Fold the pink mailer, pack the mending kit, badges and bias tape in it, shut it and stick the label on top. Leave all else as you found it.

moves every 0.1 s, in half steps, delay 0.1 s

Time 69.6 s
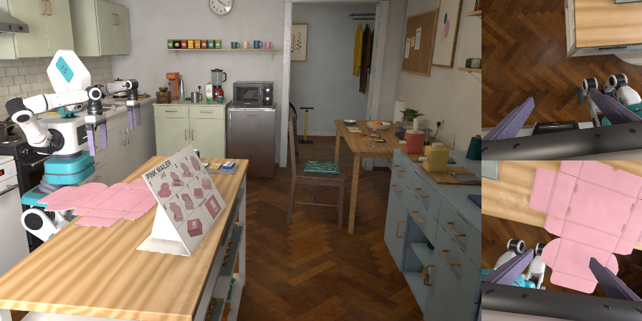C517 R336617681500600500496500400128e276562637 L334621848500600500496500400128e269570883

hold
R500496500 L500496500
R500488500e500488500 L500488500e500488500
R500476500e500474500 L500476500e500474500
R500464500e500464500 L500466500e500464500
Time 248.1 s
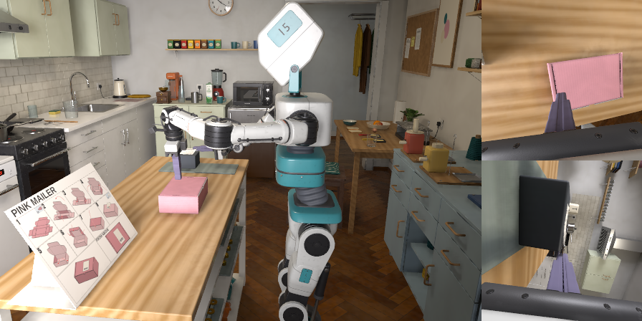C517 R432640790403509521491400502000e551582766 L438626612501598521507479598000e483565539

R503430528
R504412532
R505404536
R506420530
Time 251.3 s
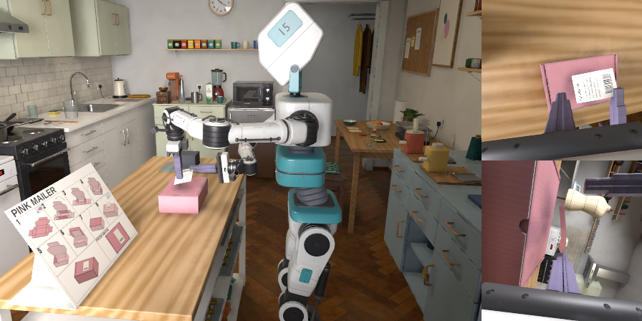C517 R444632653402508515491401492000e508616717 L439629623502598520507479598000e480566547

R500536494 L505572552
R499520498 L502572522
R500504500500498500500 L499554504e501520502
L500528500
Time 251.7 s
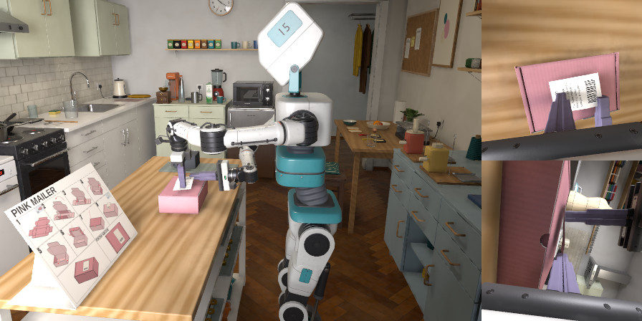C517 R444637652401508515491401493000e509618716 L440642630502598520507480598000e478572553

R499498504
hold
hold
R499498502500500500517
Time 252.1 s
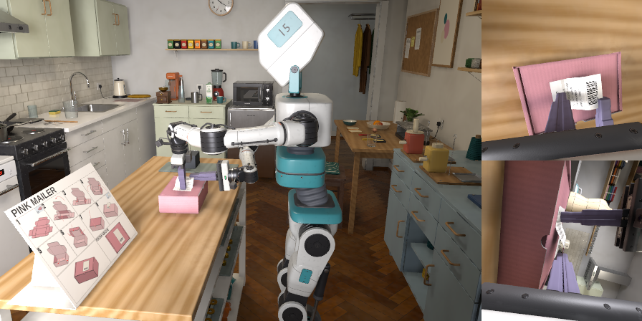C517 R444637652401508514490401492000e509618716 L440643631501598521507479597000e478573553

hold
hold
hold
hold
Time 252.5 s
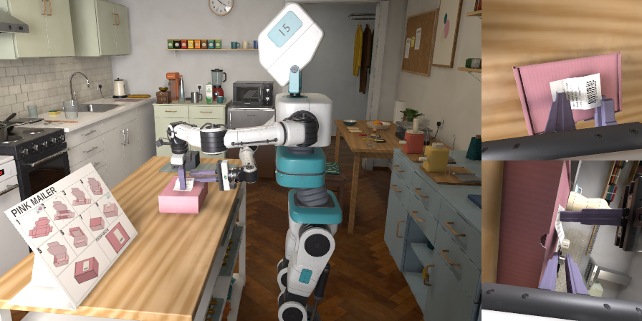C517 R444637652401508514490401492017e509618717 L440643631501598521507479597000e478573552

hold
R501500504
R505498513
R510498522e505490519
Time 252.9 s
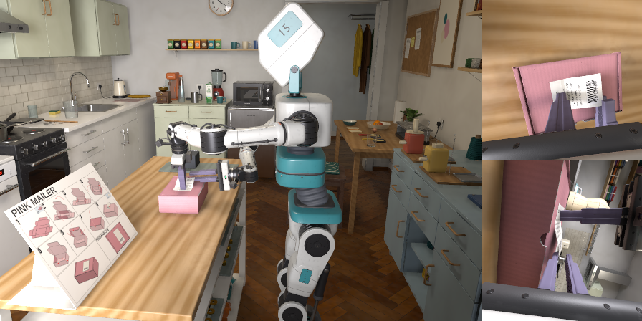C517 R445637653401508514491401492017e509618717 L440643631501598521507479597000e478573552

R510500524
R518496528e517500527
R541484537e544518540
R550472549e560518555 L499502496
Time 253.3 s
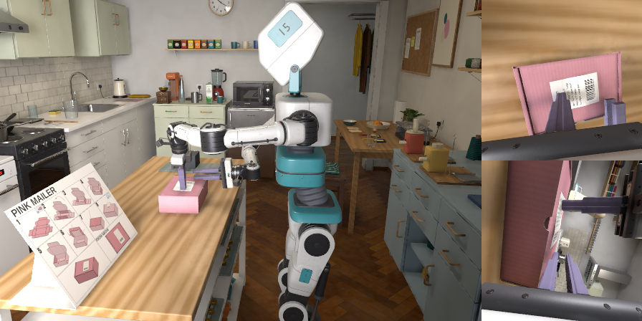C517 R449636659401508514490401492017e511616722 L440643631501598521507479597000e478573552

R536470567 L500484500
R517472580 L502472514
R508472585 L502478541
R508472587 L503490551
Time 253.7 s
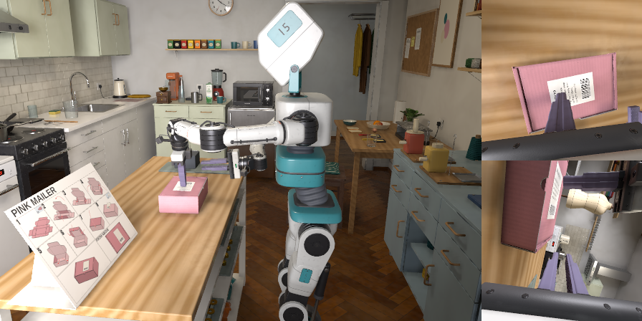C517 R456629674401509514490401492017e523615737 L440640633501598521507479598000e478571554

R508472587e546438573 L502496531
R506478571e540442558
R503488534e524472527 L499500498
hold
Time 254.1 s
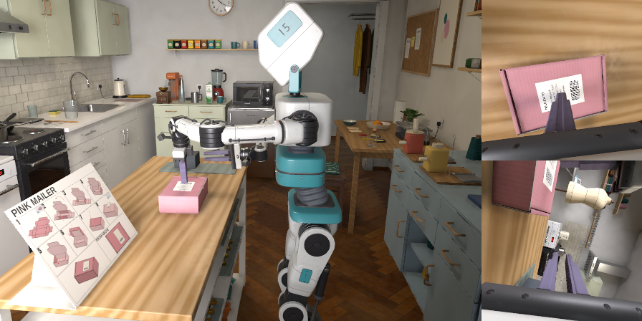C517 R457624691401508514490401492017e533602753 L440639638501598520507479598000e477571560

hold
hold
R501500502
hold
R500500500 L501506504
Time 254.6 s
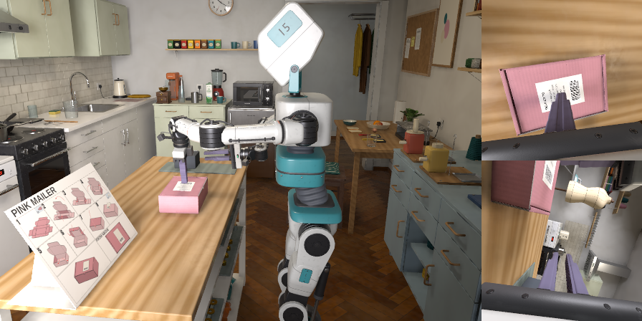C517 R457624691401508514490401492017e534601754 L440639638501598521507479598000e477571559

L500514506
L500522506
L499524504
L501518502
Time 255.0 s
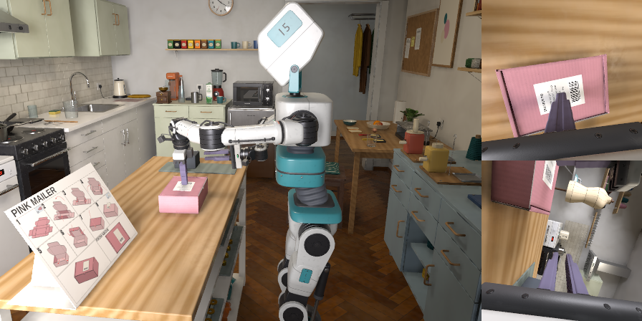C517 R457624691401508514490401492017e534601754 L440642639501598520507479598000e477572561

L500508500
L502494506
L502474516
L503474536
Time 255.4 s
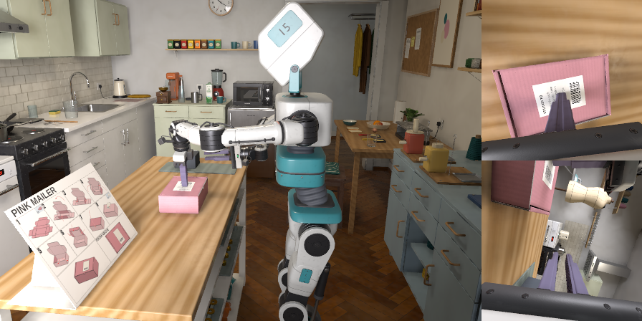C517 R457624691401508514490401492017e534601754 L440642640501598520507480598000e477572562

L506494554
L503516545
L501528520
L499526502e500506506
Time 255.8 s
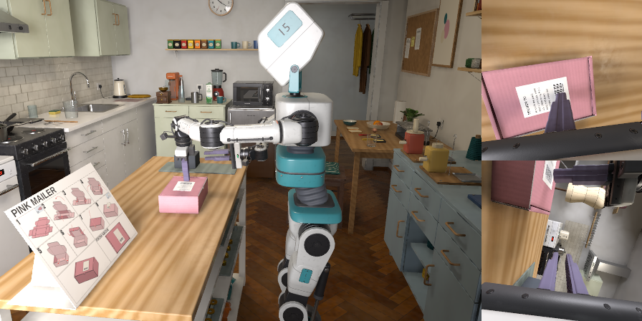C517 R457624691401508514490401492017e534601754 L441641649502598520507480598000e476573570

L498514499
hold
L499510498
L499484496
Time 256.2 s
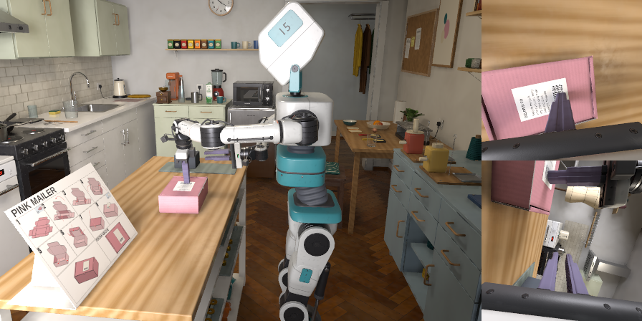C517 R458624691401508514491401492017e534601754 L441643650501598521507479598000e476573570

L498452492
L498450494
L501478498
L500498500
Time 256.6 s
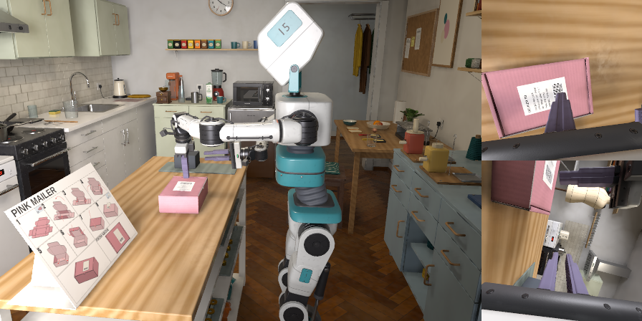C517 R457624691401508514491401492017e534601754 L441636649501598521507479598000e476570569

hold
R500500500498502501483 L499500496
R497504497480510495500 L503498462497500513500
R492508492457522486500 L506496420491498529500
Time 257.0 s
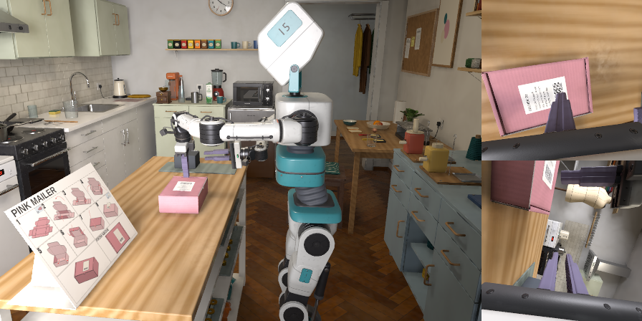C517 R457624691401508515491401493017e534601754 L441636648501598521507479598000e476570569

R490510486446528481500 L508492395489496538500e519468390
R490512486443530480500 L509492392490496540500e525468398
R492512486443530480500 L512492394489496538500e532476407
R492512486446530481500 L510492394489496538500e537486412
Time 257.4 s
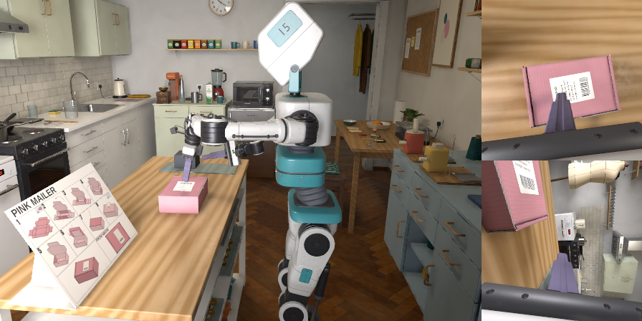C517 R455626689408528526481408533000e527608746 L442634628475596514509488599000e480564547

R492512484446530481500 L510492394489496538500e542492417
R493510481444530482500 L511488398489496536500
R493510481444530482500 L509492432491496523500
R493510479446530481500 L504496474
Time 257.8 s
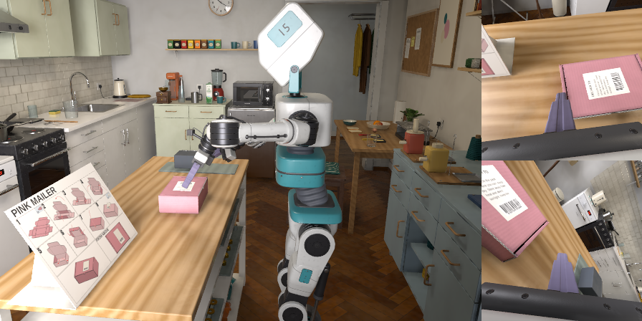C517 R453629685420554528481434573000e521615737 L445632605447585506508498600000e489562527

R493510479446530481500 L499502498
R493510479444530482500e496520468
R492508477444528482500e500518469 L500500500500500500500
R493506475446528483500
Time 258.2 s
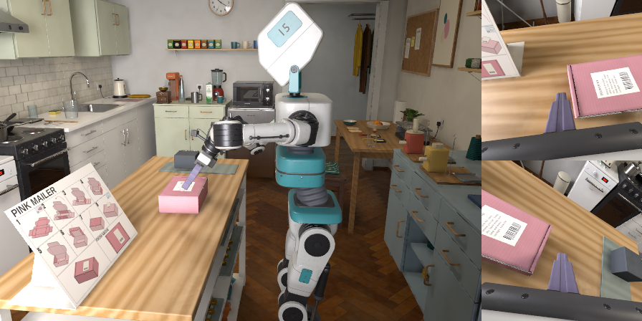C517 R452631680436575517495473596000e519620728 L445632601444583504507500600000e491562525

R495504483464520489500
hold
hold
hold
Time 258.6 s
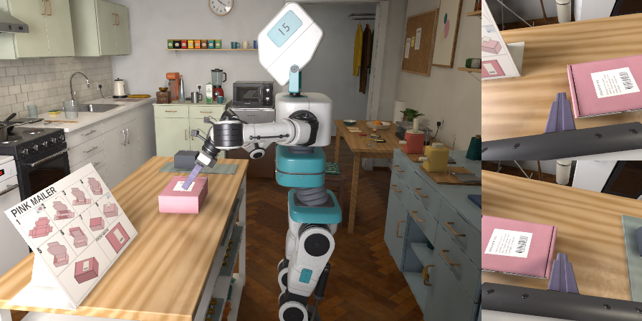C517 R451632677444583504508500600000e520623723 L445632601444583504507500600000e491562525

R490522501 L492522502
R482544503 L484544502
R480552503 L480552501
R480550501 L480550501
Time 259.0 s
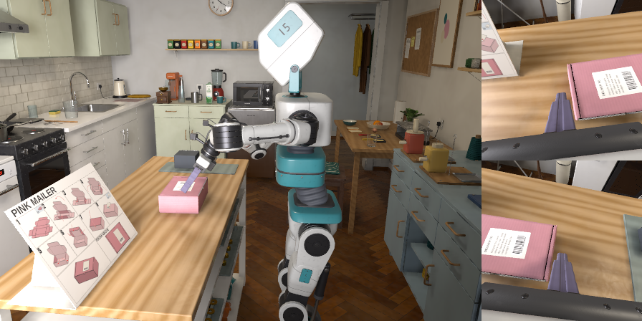C517 R448638677444583504508500600000e523625724 L443638602444583504507500600000e490567526

R477548498 L478548504
R474542496 L477544506e490516517
R483526490 L485526512
R495508483 L496506517
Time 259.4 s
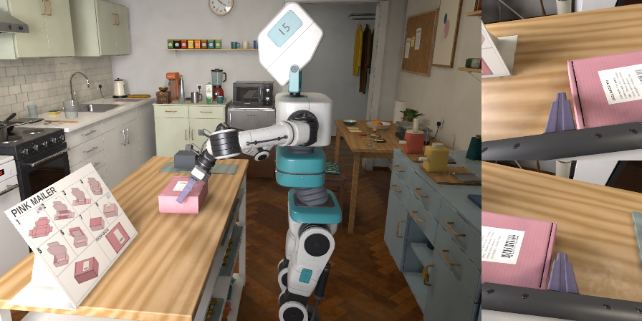C517 R444647677444583505507500600000e525627724 L439647602444583504507500600000e488570529

R499498482 L503500518
R499498490 L503500520
R503500520 L504500538
R507500552 L507500560
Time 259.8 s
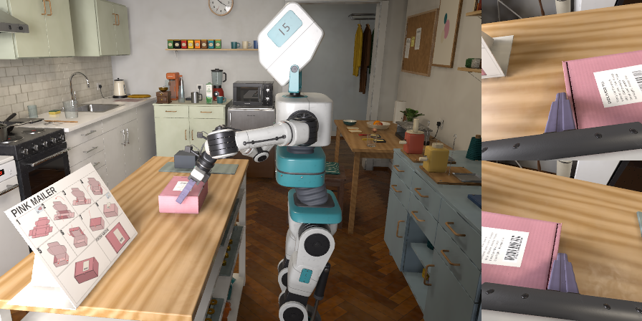C517 R443648674444583505507499600000e525627723 L438648607444583504507500600000e485571535

R509500566 L508500572
R507500568 L508500572e474500567
R509498566 L508500572
R509498566 L508500572
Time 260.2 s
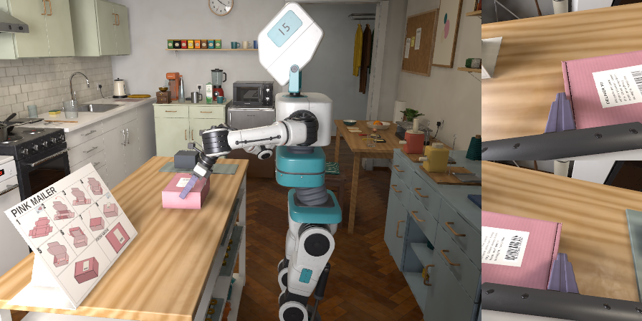C517 R445648687444583504507500600000e531626731 L440648620444583504507500600000e480572545

R509500566 L510500572
R508498564 L510500570
R506498554 L509500558
R505500542 L505500542e495498538
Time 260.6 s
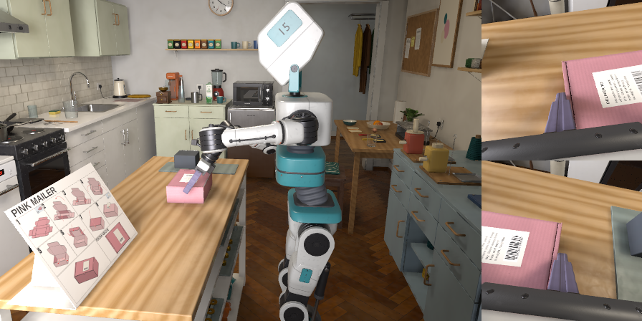C517 R447648704444583504507500600000e541621743 L442648637444583503507501600000e477575562

R503500534 L501500512
R503498528e514484521 L500500485
R501498518 L499500482
hold
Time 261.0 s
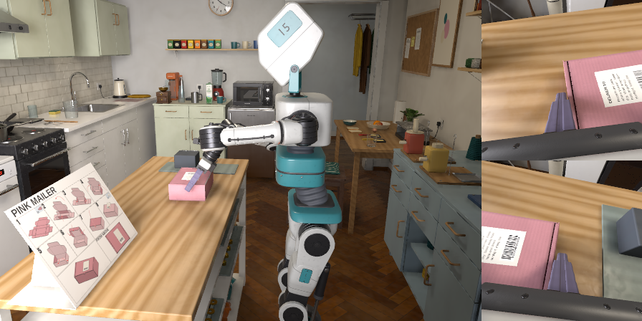C517 R447648711444583504507500600000e544618747 L442648638444583504507500600000e477574562

R501502502
hold
hold
hold
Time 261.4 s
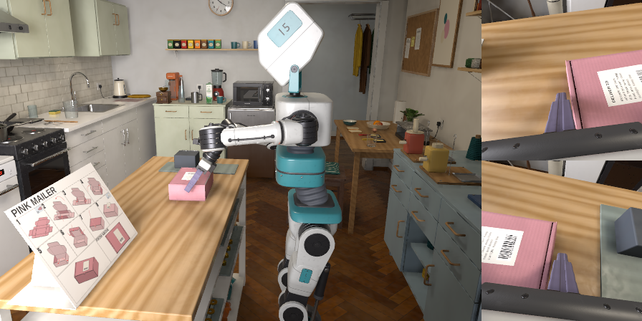C517 R447648711444583504507500600000e544618747 L442648638444583504507500600000e477574562

R517448504 L515452494
R532396504499500498500 L529406484499500498500
R519376493498500494500 L520388474499500496500e505438470
R491380482499500488500 L498392468498500492500e509436463
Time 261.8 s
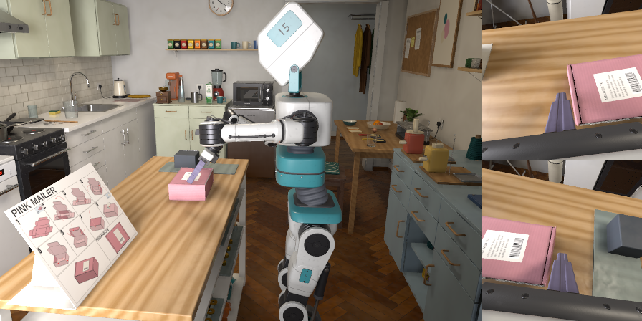C517 R451633711445583504507500600000e542615749 L446635635445583504508500600000e477569559

R468388471500500484500 L473400461499500488500e514442457
R455396462500500484500e371428455 L460408459498500486500
R447404456497500482500e391394468 L456410458498500486500
R443412455497500482500e411374474 L455416456498500486500
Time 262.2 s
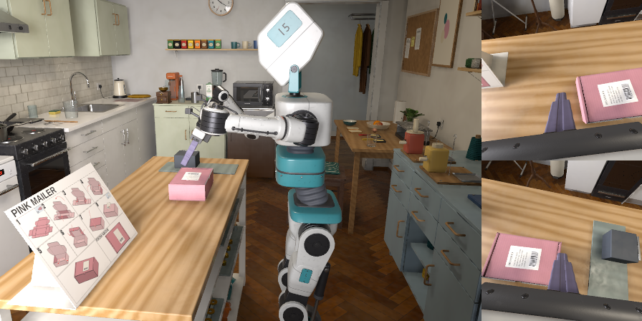C517 R442607703457590503507500600000e511596741 L439611626454589503508500600000e480554549

R436422453499500480500e421376457 L451426453500500484500
R428434446498500478500e427388432 L443434447499500482500
R428446446497500480500e438400421 L445448446498500484500
R438460454498500484500e459410428 L453462454498500486500
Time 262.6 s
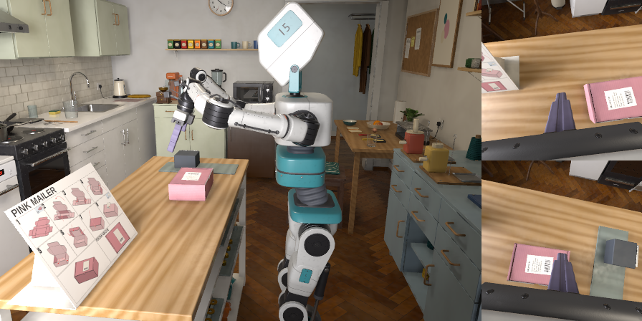C517 R429593693471596503508499600000e498576731 L428597616465593503508500600000e482550547

R448466460496500486500e472416431 L459470461499500488500
R454470465497500488500e476426422 L459474463497500488500
R469482477498500494500 L454472456497500488500
R487496491 L446468450498500486500
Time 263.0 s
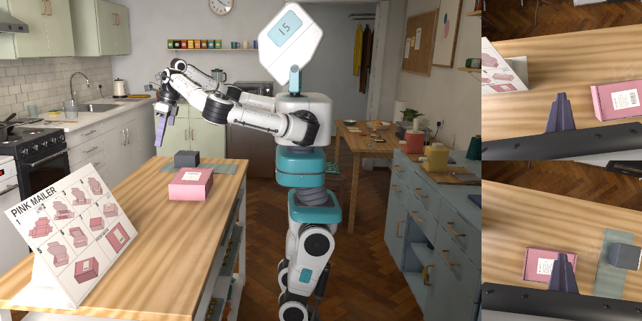C517 R419585685484599501508500600000e490555711 L417590605476597502508500600000e482547551

L454470456498500486500
L476482477
hold
R499500498500500500500
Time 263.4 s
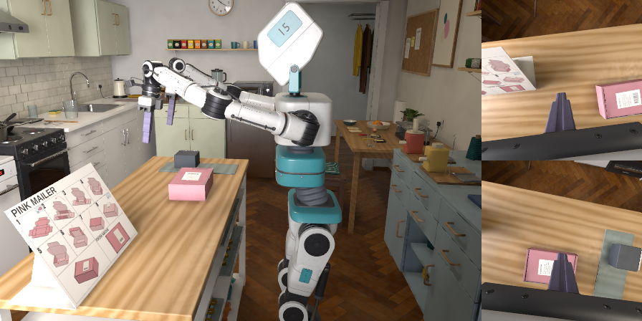C517 R418586685483598501508500600000e490555712 L411586600483599502509500600000e481545558

hold
L498500501500498500500
hold
L500500500
